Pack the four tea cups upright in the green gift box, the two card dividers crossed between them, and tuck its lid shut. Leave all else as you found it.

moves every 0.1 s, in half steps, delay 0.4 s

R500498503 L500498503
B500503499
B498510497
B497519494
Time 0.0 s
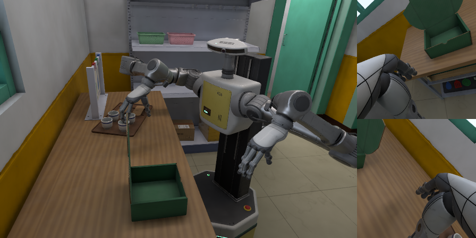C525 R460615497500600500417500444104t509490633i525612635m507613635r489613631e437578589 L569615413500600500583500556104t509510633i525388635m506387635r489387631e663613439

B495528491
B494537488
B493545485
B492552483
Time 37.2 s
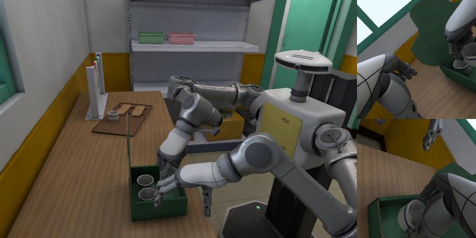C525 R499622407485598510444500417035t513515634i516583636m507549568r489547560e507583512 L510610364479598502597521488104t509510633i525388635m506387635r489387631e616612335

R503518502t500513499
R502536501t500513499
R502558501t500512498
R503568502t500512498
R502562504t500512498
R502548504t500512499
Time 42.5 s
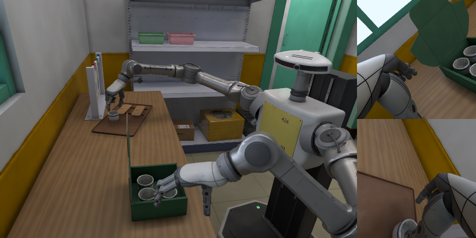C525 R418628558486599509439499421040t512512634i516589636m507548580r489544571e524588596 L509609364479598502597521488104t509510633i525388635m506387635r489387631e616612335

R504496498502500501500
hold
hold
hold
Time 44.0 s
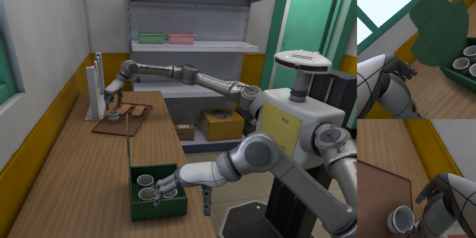C525 R416630564486598511439500421040t512512634i516589636m507548580r489544571e522589593 L509609364479598502597521488104t509510633i525388635m506387635r489387631e616612335

R503528500
R503516500
hold
hold
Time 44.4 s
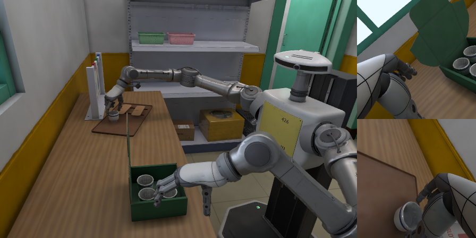C525 R416639564486598511439500421043t512510634i516592636m507548580r489544571e522593595 L509609364479598502597521488104t509510633i525388635m506387635r489387631e616612335

hold
Rt500501500i500497500
R503498500t501505500i500493500
Rt501508500i500490500
Rt502509500i500490500
Rt501504500i500499500
R503494500t500501500i501496500
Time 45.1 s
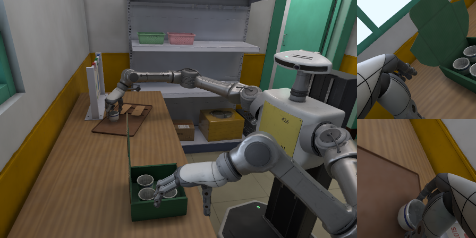C525 R416642564486598511439500421043t512510634i516591636m507548580r489544571e522594595 L509609364479598502597521488104t509510633i525388635m506387635r489387631e616612335

R503480500t500506500i501492499m500499497r500500498
R504464495t500509499i501487498r500500497
R512448481500498500500t500510499i500489498m500500497r500500497e498476493
R524440463t501513498i501488498m500500497r500500497e503472500
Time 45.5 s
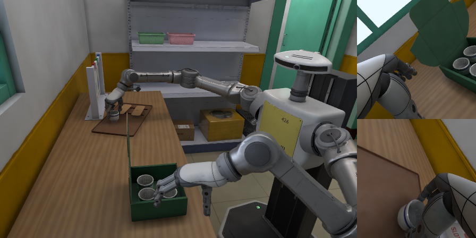C525 R416642564486598511439500421035t513515634i516585636m507548580r489544571e522594595 L509609364479598502597521488104t509510633i525388635m506387635r489387631e616612335

R539450437500496500500t501513498m500500497r500500497e509474507
R551468418t501513499m500500497r500500497
R556478409498496499500t501512499m500500497r500500497
R556484406t501512499m500500497r500501497
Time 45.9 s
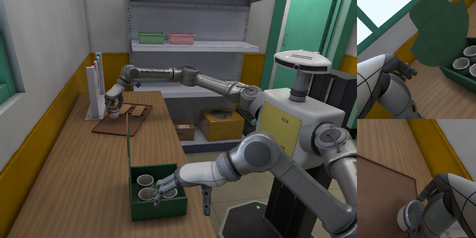C525 R417634561486599510439500421034t513514634i516582635m507547577r489544568e522591595 L509609364479598502597521488104t509510633i525388635m506387635r489387631e616612335

R556488406498496499500t501513499m500500497r500501497
R556488406498496499500t501513499m500500497
R556488406498496499500t501513499m500500497r500501498
R554488408498496499500t501512499m500501498e488494483
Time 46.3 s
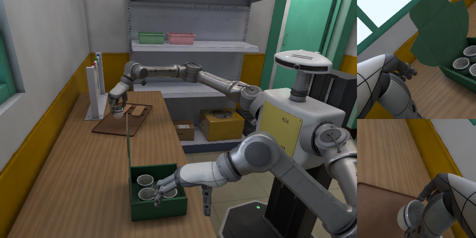C525 R428628543486599510441500419034t513514634i517582635m507547573r489544564e526587598 L509609364479598502597521488104t509510633i525388635m506387635r489387631e616612335

R556490409498496499500t501512499m500501498r499501499e483492476
R556488406t501513499r499501499e478496470
R554490408498496499500t501513499m500501499
R554488408t501513499
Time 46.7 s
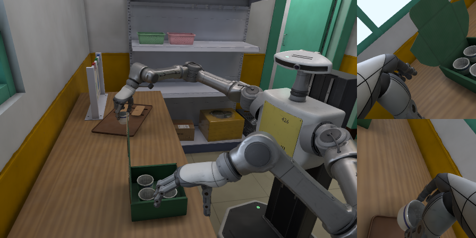C525 R439626523486599509443500418034t513514634i517582635m507547569r489545561e525586597 L509609364479598502597521488104t509510633i525388635m506387635r489387631e616612335

R556488409500496500500t501512499
R556486409t501512499
R556488406t501513499
R556488406498498499500e469496440
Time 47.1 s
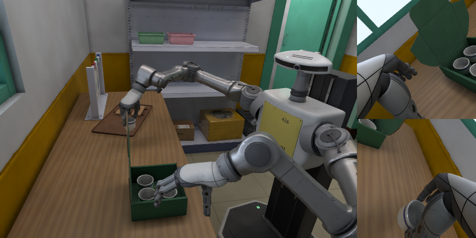C525 R451624502487599509445500416035t513514634i517582635m507548567r488546560e522584592 L509609364479598502597521488104t509510633i525388635m506387635r489387631e616612335

R556488409498496499500e471490437
R556488409500496500500
R556490409
R556492409499498502500
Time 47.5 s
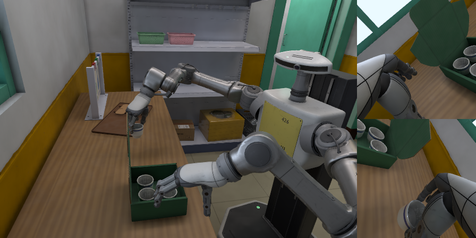C525 R462621482486599509446500416035t513514634i517582635m507549567r488546560e515585582 L509609364479598502597521488104t509510633i525388635m506387635r489387631e616612335

R556490409499496502500
R556492409
R556494412
R556498412499498502500e491490411
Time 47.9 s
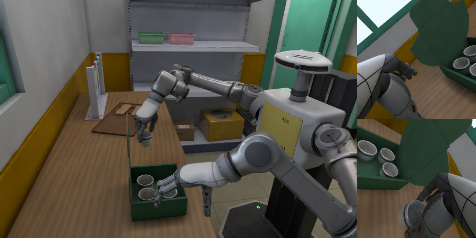C525 R474619461486599509448500415035t513515634i517582635m507549567r488546560e509583568 L509609364479598502597521488104t509510633i525388635m506387635r489387631e616612335

R555504414e495492409
R552508421499496502500
R538514446
R522514469
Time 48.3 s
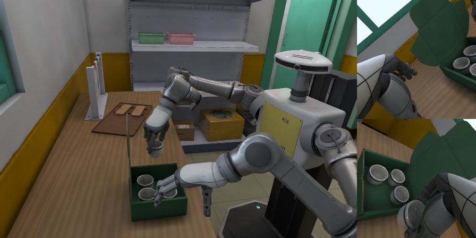C525 R486618441486599508449500414035t513515634i517582635m507549567r488546560e505582550 L509610364479598502597521488104t509510633i525388635m506387635r489387631e616612335

R509510489
R503502500500500500500
hold
hold
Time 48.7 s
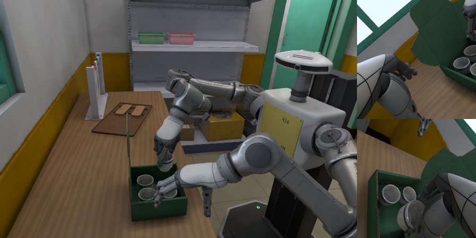C525 R496621426485598508451500413035t513515634i517582635m507549567r488546560e504582533 L510610364479598502597521488104t509510633i525388635m506387635r489387631e616612335

hold
hold
R501498506
R499498507
hold
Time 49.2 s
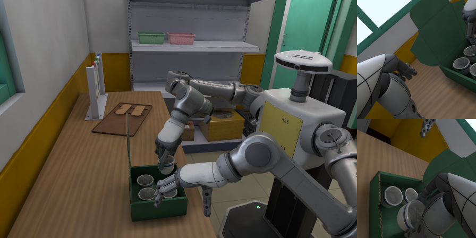C525 R496622425485598508451500413035t513515634i517582635m507549567r488546560e504582531 L510610364479598502597521488104t509510633i525388635m506387635r489387631e616612335

R500498503
hold
hold
R500512503
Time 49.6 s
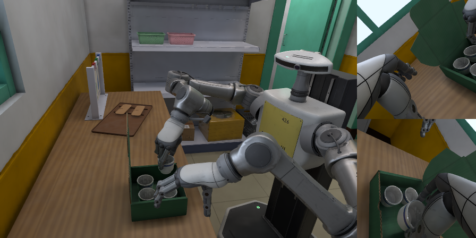C525 R496622425485598508451500413035t513515634i517582635m507549567r488546560e504583531 L510610364479598502597521488104t509510633i525388635m506387635r489387631e616612335

R500530503
R500552503
R500566503
R502566501
R502556501
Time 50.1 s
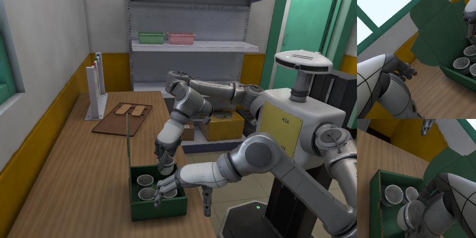C525 R496624425485598508451500413035t513515634i517582635m507549567r488546560e504583532 L510609364479598502597521488104t509510633i525388635m506387635r489387631e616612335

R502538504
R502522504
R502508501
R502500501
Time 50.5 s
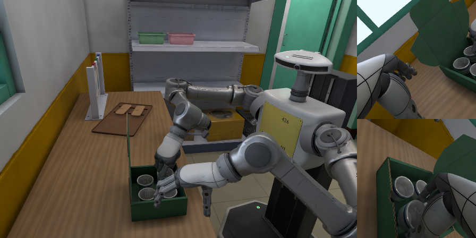C525 R496638425485599509451500413035t513515634i517582635m507549567r488546560e503592532 L509610364479598502597521488104t509510633i525388635m506387635r489387631e616612335

hold
hold
R500500503t502510499i500492499
Rt501503500i500497500
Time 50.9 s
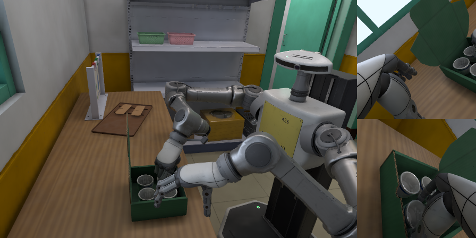C525 R496643425485598508451500413035t513514634i517582635m507549567r488546560e503596532 L510609364479598502597521488104t509510633i525388635m506387635r489387631e616612335

Rt500499500i500501500
R500496503
R500482503t500499500
R500462503t500499500i500501500e502470497
R500440510498506499500t499497500i500503500
